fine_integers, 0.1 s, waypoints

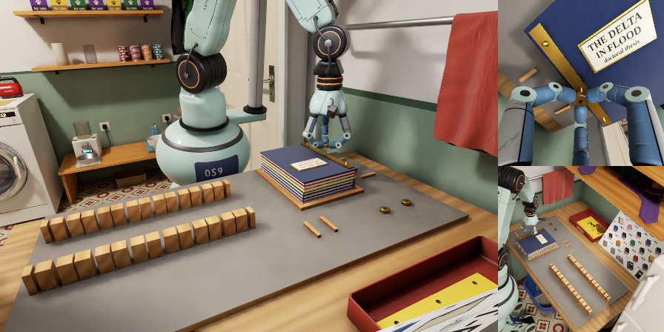R 304 221 96, 0 0 -100, -89 -46 0, 15, tips 0 -16 132, 13 8 132, -13 7 132. Base. Camera 884 -243 363, -84 36 -40, 41 91 -4
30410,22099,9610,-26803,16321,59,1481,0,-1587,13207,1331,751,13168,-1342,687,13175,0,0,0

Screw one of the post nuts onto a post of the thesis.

30370,22068,8876,-26725,16463,-33,25,0,-1183,12999,733,444,12809,-741,375,12808,-63,-10,0
